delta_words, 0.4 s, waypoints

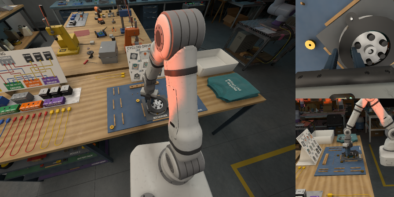R 11 646 478, 1 100 1, 96 0 -27, 33. Base. Head -6 52. Camera 708, 0 79 62, 100 0 0

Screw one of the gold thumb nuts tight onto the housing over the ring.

R left 2 up 14 away 1 ccw 1 B500500500
